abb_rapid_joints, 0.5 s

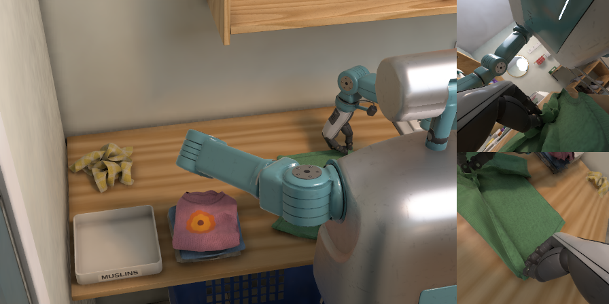R joints 77 -4 -71 31 71 -79 -58, 575 -64 30, 0 -47 -88, 0 88 -47, 0, tips 17 40 125, 22 52 126, 8 50 125. L joints 82 36 -125 100 18 34 37, 323 2 36, -14 -62 -77, 16 75 -64, 0, tips 15 -37 125, 22 -50 125, 3 -47 125. Torso joints 331. Base. Camera -791 575 1234, 75 -16 -64, -20 -98 1
T_ROB_R: MoveAbsJ [77.4,-3.7,-70.9,31.2,70.8,-79.2,-58.0], vmax, fine, tool0;
T_ROB_R: g_MoveTo 0.0;
T_ROB_R: Set_thumb [16.5,39.9,124.9];
T_ROB_R: Set_index [22.3,52.3,125.9];
T_ROB_R: Set_middle [7.9,49.8,125.4];
T_ROB_L: MoveAbsJ [82.5,35.5,-125.2,100.1,18.2,34.0,37.0], vmax, fine, tool0;
T_ROB_L: g_MoveTo 0.0;
T_ROB_L: Set_thumb [15.4,-37.1,124.9];
T_ROB_L: Set_index [22.1,-49.5,125.4];
T_ROB_L: Set_middle [3.1,-46.6,125.1];
Set_torso [331.3];
Set_base [0.0,0.0,0.0];

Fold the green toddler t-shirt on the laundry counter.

T_ROB_R: MoveAbsJ [77.4,-3.9,-70.9,30.9,70.8,-79.1,-58.2], vmax, fine, tool0;
T_ROB_R: Set_thumb [19.4,75.5,106.3];
T_ROB_R: Set_index [18.5,28.7,113.7];
T_ROB_R: Set_middle [4.7,40.0,119.2];
T_ROB_L: MoveAbsJ [69.0,40.5,-106.4,99.7,-9.3,33.7,58.6], vmax, fine, tool0;
T_ROB_L: Set_thumb [19.8,-72.8,107.2];
T_ROB_L: Set_index [17.5,-25.5,112.5];
T_ROB_L: Set_middle [5.4,-36.1,118.8];
Set_base [-0.2,0.1,0.0];
